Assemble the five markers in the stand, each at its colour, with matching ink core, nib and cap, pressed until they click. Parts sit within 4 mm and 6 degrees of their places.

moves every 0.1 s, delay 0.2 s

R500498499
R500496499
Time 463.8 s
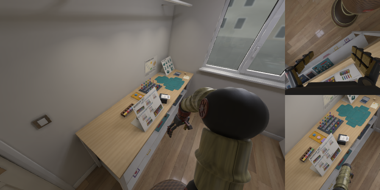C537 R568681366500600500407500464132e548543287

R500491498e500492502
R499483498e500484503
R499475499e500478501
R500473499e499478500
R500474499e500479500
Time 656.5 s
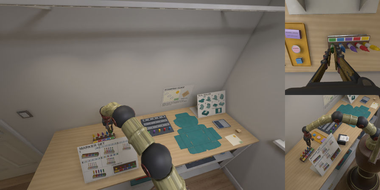C537 R423727399499600501404499472010e480598332

R502508498
R502504498
R502500499
R502495499
R502491499
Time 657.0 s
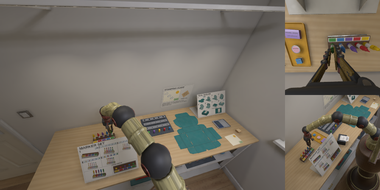C537 R423727399500600501404500472010e480598332

R502490499
hold
hold
R501498499
hold
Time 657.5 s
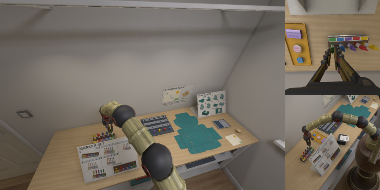C537 R424725399499600501404500472010e481596331

hold
hold
R502501499
R502504499500500500513
R502504499
R501501499
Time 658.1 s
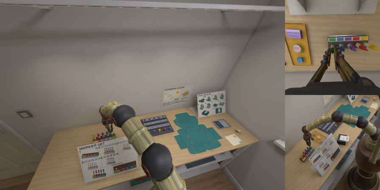C537 R424726399500600501404500472010e481597331

R501499499
hold
hold
hold
hold
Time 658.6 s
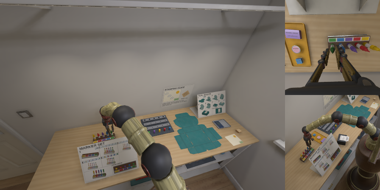C537 R424727399500600501404500472023e481598331

hold
R502491499
R502482499
R502471499
R504467499
R513472501
R526483503
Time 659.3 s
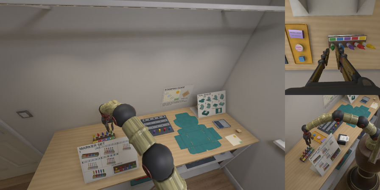C537 R425716399499600501404500472023e483591329

R541496505
R551503506
R556507506
R556508506
R556510506
